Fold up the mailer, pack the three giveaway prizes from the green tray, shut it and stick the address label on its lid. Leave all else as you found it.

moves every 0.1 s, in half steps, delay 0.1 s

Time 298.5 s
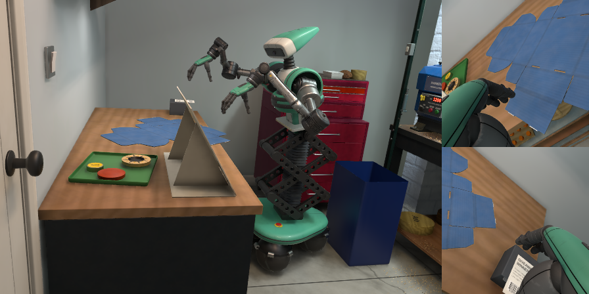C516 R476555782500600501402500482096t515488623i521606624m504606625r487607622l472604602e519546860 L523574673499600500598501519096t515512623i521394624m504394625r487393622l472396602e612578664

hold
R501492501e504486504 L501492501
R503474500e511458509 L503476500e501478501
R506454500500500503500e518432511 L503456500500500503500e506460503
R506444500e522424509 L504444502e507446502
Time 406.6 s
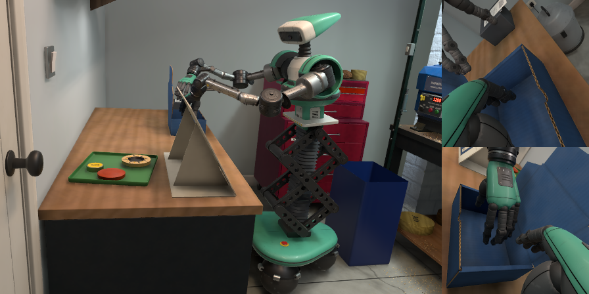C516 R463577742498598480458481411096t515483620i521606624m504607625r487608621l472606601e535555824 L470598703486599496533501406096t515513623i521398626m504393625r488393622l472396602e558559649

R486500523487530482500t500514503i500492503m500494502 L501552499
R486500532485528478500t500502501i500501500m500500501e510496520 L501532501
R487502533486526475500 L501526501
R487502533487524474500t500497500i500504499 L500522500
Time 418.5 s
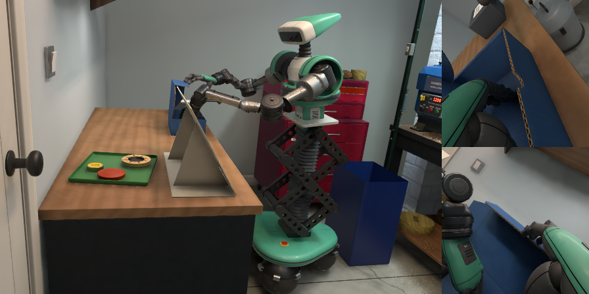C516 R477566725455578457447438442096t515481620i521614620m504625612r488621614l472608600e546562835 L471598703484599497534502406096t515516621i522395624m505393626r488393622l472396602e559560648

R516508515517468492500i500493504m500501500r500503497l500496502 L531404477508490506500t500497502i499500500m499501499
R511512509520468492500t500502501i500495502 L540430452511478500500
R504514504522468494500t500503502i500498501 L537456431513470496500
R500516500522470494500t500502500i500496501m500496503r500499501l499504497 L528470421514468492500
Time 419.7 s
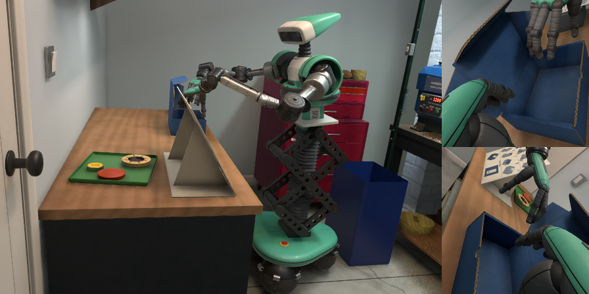C516 R475579720483597481492479402096t515490623i521605624m504610623r487611620l473601604e530548818 L476576669493597524580520443096t515513623i521395624m504394625r488393622l472396602e576557626

R481548458527480500500t500498500i500501500m500499501r500497501 L500504465523474481500
R479564462524486500500t500492498i500505498m500496503 L500502467523474481500
R484584474517492498500 L498504472521474481500
R492594488 L498502477521474481500
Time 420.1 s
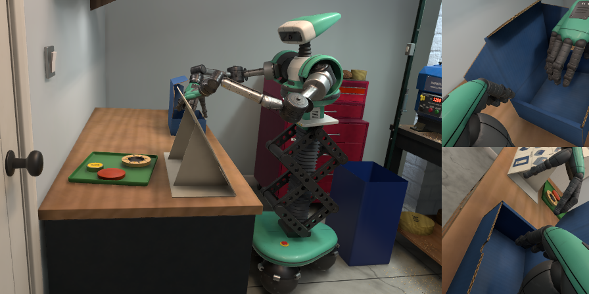C516 R471590712485599497505498400096t515489623i521603625m504608625r487607621l473601604e525549802 L476576662500592540591516463096t515513623i521395624m504394625r488393622l472396602e578557625

R499586499501500501500 L495502483522472483500
R501558501 L491502487521470484500
R500534500e501508499 L478504488518468487500
R500528500 L465506486519468488500
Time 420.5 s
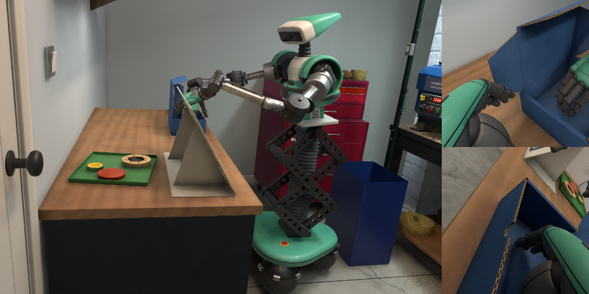C516 R470606712485599499506499400096t515488623i521602625m504606625r487607622l473601604e526554800 L475576659501585553598509484096t515513623i521395624m504394625r488393622l472396602e579558625

R501526501 L451506485519468488500
R501526501i501505498 L437508485517466489500
Ri501506498 L443508488512472492500
Ri501507498 L469508493506486495500
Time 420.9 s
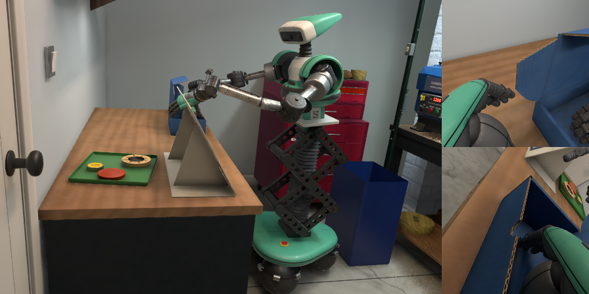C516 R471606711484599497506498400096t514487622i520601626m504605625r487607622l472601604e526554800 L464577656494577563600501508096t515513623i521395624m504394625r488393622l472396602e573557629

Ri502508497m500502500
Rt501502501i501506498
Ri501503499m500503501
Rt502503501i500498501
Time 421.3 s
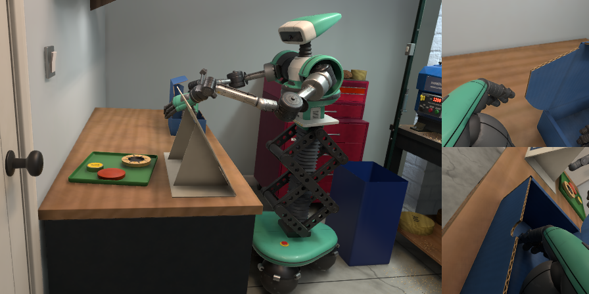C516 R471606711484599497506498400096t514486622i522610622m504605624r487607622l472602604e526554800 L463577656492576564599500512096t515513623i521395624m504394625r488393622l472396602e573557629

L496502501
Rt502503500i499496501m501504501 L493504520
Rt502504501 L491504546
L509504551
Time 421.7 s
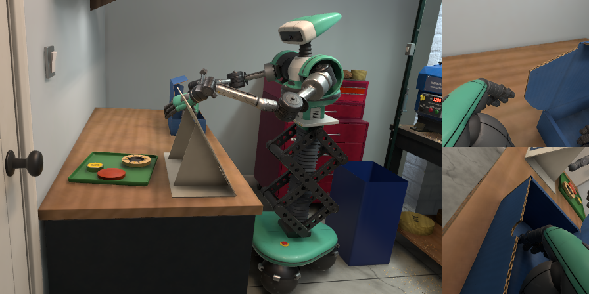C516 R471606711483599497506498400096t514486622i521606624m504605625r487607622l472602604e526554801 L462577660493576564599500511096t515513623i521395624m504394625r488393622l472396602e572558630

Rm500501501 L539504537e539508472
R500526503t501511503i500496502m500498501 L558506525
Rt501520504i500491503m500495501 L561508531i501500500
Rt501526505i500487504m500494501 L546504544500498500500
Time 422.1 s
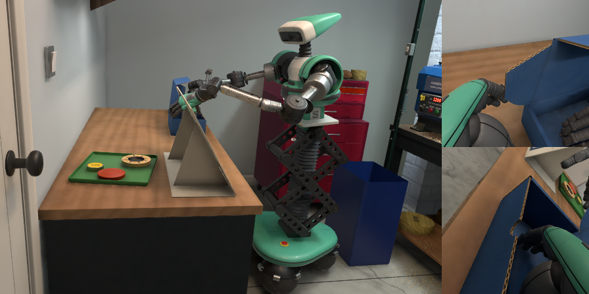C516 R471606711483599497506498400096t515487622i521605625m504605625r487607622l472602604e526554801 L471578666492576564599500512096t515513623i520393624m504394625r488393622l472396602e582560624

Rt501519505i500493502m500496501 L527500559500492500500
Rt501513504i500497501m500498501 L506496568500486500500
Rt502507502i501500500m500499501 L490492572500480500500i503503501
Rt502503501i500501500m500500501 L473492568500478500500
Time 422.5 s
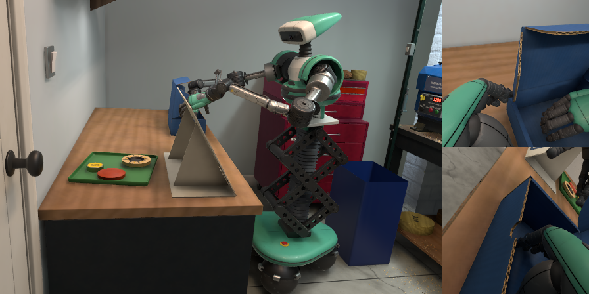C516 R471606711484599498506498400096t513491624i521601626m504604625r487607622l472602603e526554800 L476578678487576563598501520096t515513623i519394624m504394625r488393622l472396602e583561624

Rt502502500i500502499 L460496563500478500500
Rt502501500m500501500 L450500552500480500500i504499500
Rt502500500i501502499 L445504537499484499500i503496499
L448504520i503494498
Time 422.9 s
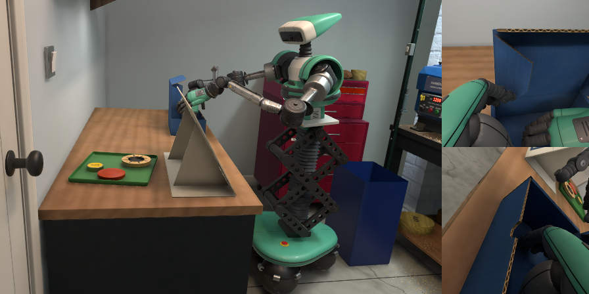C516 R471606711483599498506499400096t513490623i520603625m504604625r487607622l472602603e526554800 L469576690477576560594501535096t515513623i521399626m504394625r488393622l472396602e574563632

L456506508i502495498
Rt502500500i500502500 L470504500500500500500i501495498
Rt502499500 Lm500499500
L516502491500502500500i500494498
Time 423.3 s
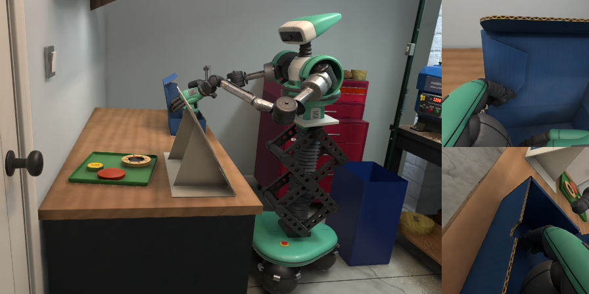C516 R471606711483599498506499400096t513490623i521605624m503604625r487607622l472603603e526554800 L462577691476577560593500537096t515513623i523397625m504395625r488393622l472396602e570563635

L549500479500508500500i499494497
L563502456500516500500e560492445
Rm500502501 L558504439501526499500i499496498
L542506424501530499500i499495498
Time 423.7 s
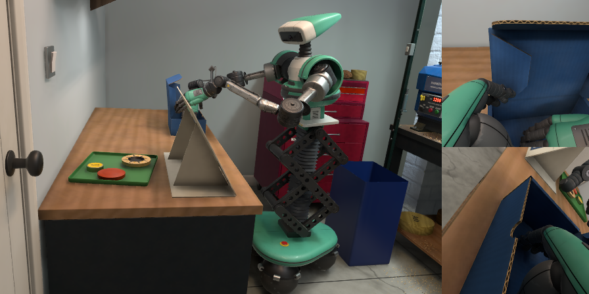C516 R471606711483599498506499400096t513490623i520605625m503604625r487607622l472603603e526554800 L473577684482576562596501527096t515513623i522395624m504394625r488393622l472396602e580562626

L526504419501530499500i499497499
L513502437501520499500i500499500
Li500501500
L497504494499502499500
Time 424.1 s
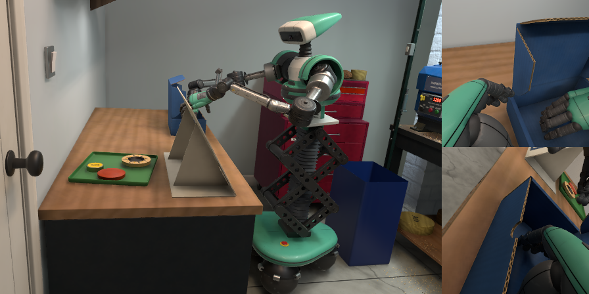C516 R471606711483599497506498400096t513490623i520605625m504604625r487607622l472603603e526554800 L478577672491576564599500514096t515513623i521393624m504394625r488393622l472396602e586560622

hold
hold
hold
R498492504 L524492470
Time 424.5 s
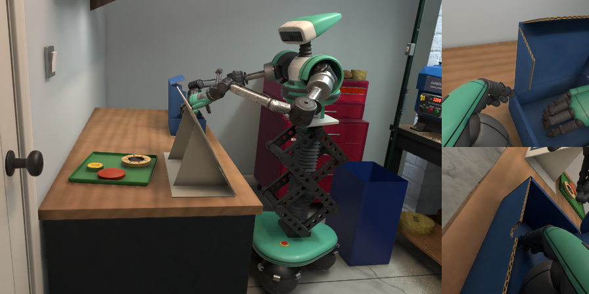C516 R471606711483599497506498400096t513490623i520605625m503604625r487607622l472603603e526554800 L478577672491577564599500513096t515513623i521394624m504394625r488393622l472396602e586560622

R500456506 L552484441t500503498i500497498m500496498r500497498l500497498
R504420507497502500500 L571486424t500505497i500494497m500494497r500494496l500494496
R515404513493504504500t500498500i501501500 L577492427497502500500
R524412529489498502500 L579498430492506500500
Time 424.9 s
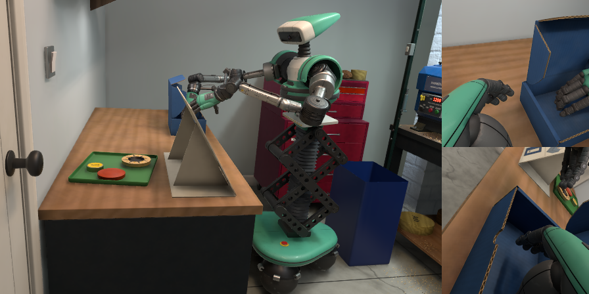C516 R471593713483599496505497400096t515489623i521605624m503606626r487607622l472603603e526550805 L490575659491577563599500513096t515517620i521389621m504389623r488388619l472391599e600555614

R529428544490490498500e512480557 L577502433486508499500e581444470
R532452555493480493500 L574506432480510499500
R533472557495472488500 L574506432476512500500
R533484557495468486500 L575508437472514502500
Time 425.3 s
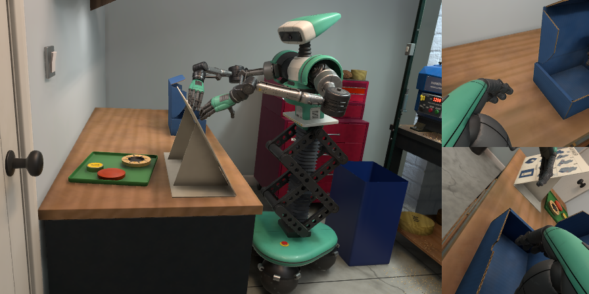C516 R479581724489599488519490402096t515488623i521605625m504606626r487607622l472603603e528547815 L508576642495586550600503506096t515518620i521388621m504388622r488387618l472390598e617542609

R533486557494468484500 L572510442469516501500
R533486554494468481500 L567514446467516500500
R529490549494470478500 L562516452467516500500
R526492544494470478500 L557518456467514500500
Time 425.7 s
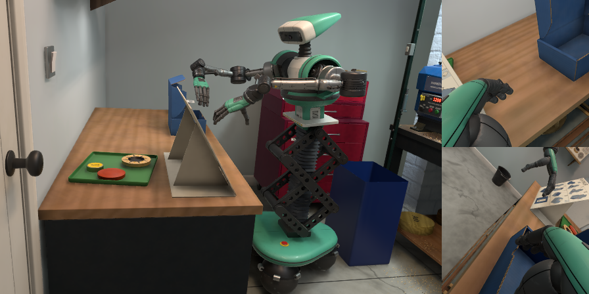C516 R485579733502599483536483408096t515488623i521605625m504606626r487607622l472603603e530548819 L520578632498595532600504495096t515518620i521388621m504388622r488387618l472390598e629523609

R524496538492472480500 L556520460466514501500
R516498523495482486500 L554522464466516501500
R507500510 L551522467469516501500
L548524467469516501500
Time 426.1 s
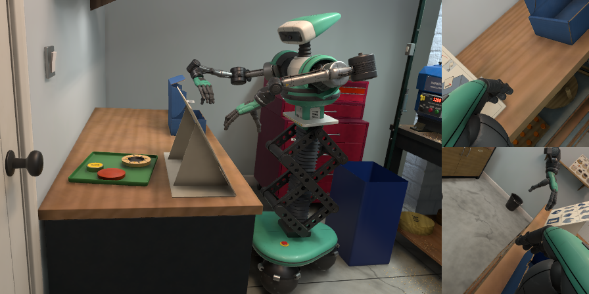C516 R489578738514597481546476414096t515488623i521605625m504606626r487607622l472603603e530549819 L531583623499600508599503484096t515518620i521388621m504388622r488387618l472390598e635510613

L545526469469514501500
L529516481479508500500
hold
L500500500
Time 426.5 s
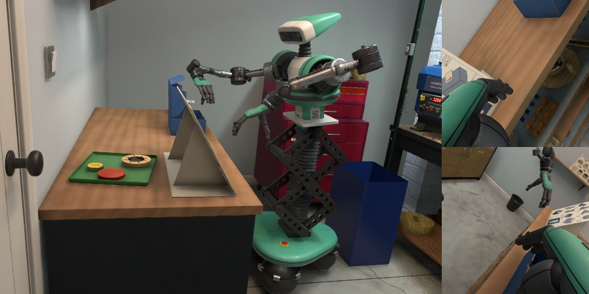C516 R489578738514597481545476414096t515488623i521605625m504606626r487607622l472603603e530549819 L538586618498600493597500477096t515518620i521388621m504388622r488387618l472390598e638504616

hold
hold
hold
R503498500
R504498499 L503498500
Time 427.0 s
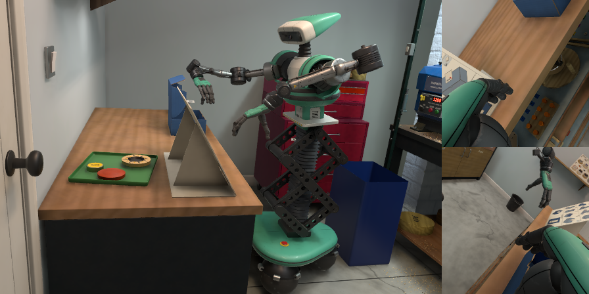C516 R489578738514597481545476414096t515488623i521605625m504606626r487607622l472603603e530549819 L538586618498600493597500477096t515518620i521388621m504388622r488387618l472390598e638505615

hold
hold
hold
R505498517504516502500
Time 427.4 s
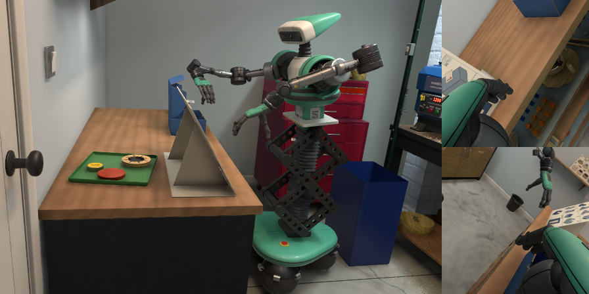C516 R490578738514597481545476414096t515488623i521605625m504606626r487607622l472603603e530549819 L538586618498600493597500477096t515518620i521388621m504388622r488387618l472390598e639504616

R510494534507530502500e530488562
R512492543507538502500
R512492543506538500500
R511494542506538500500
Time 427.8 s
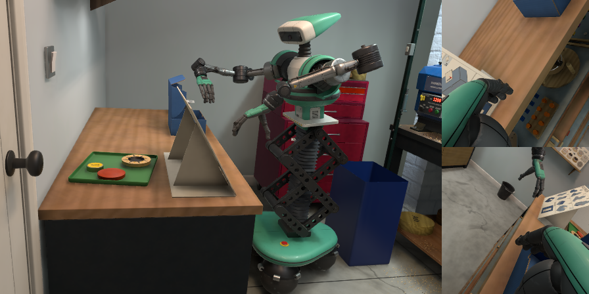C516 R491577746509598483524481405096t515488623i521605625m504606626r487607622l472603603e538547832 L538586619498600493597500477096t515518620i521388621m504388622r488387618l472390598e639504616

R511494539507538499500
R511492539507538499500 L500500500
R511492542507536502500
R511492542507536502500
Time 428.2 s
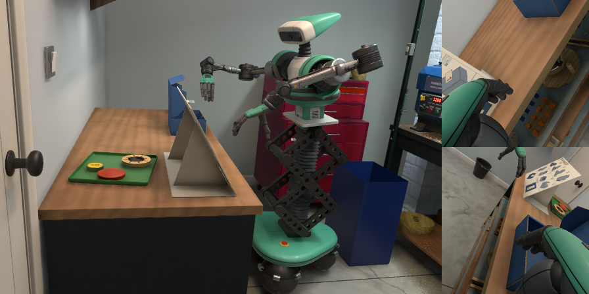C516 R493575754504599486497486401096t515488623i521605625m504606626r487607622l472603603e547543843 L538586618498600494597500477096t515518620i521388621m504388622r488387618l472390598e639504616

R511492542507538502500
R510494540507538499500
R510494540507538499500
R510494540507538502500
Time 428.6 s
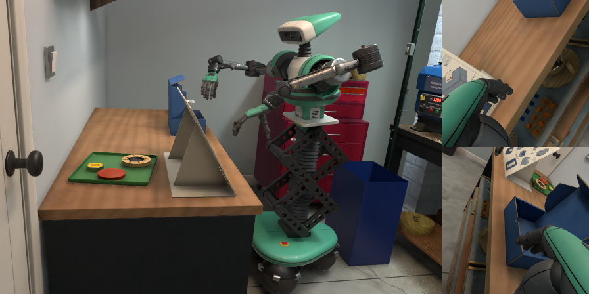C516 R495574762501599490473490404096t515488623i521605625m504606626r487607622l472603603e557538851 L538586619498600494597500477096t515518620i521388621m504388622r488387618l472390598e639504616

R511494542507538502500
R512494540508536500500
R510492540508536500500
R510492540507538502500
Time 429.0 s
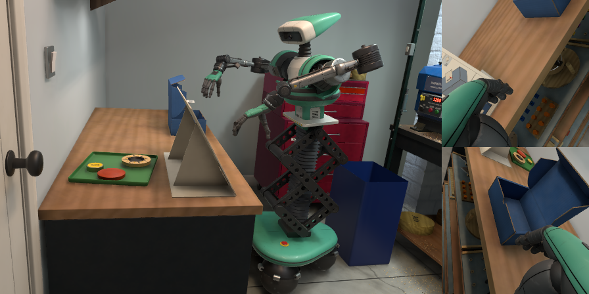C516 R498573771497600496446495416096t515488623i521605625m504606626r487607622l472603603e566533857 L538586618498600493597500477096t515518620i521388621m504388622r488387618l472390598e639504616

R510492540507538502500
R510494540508538500500
R510494540507538499500
R510494540506538500500
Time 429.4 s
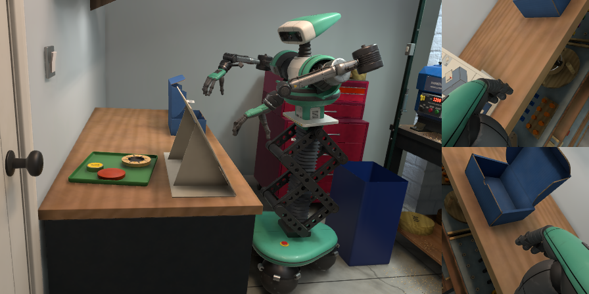C516 R499571779496600501427498431096t515488623i521605625m504606626r487607622l472603603e574529860 L538586618498600493597500477096t515518620i521388621m504388622r488387618l472390598e639504616

R510494537507534502500
R506494524506522500500
hold
hold
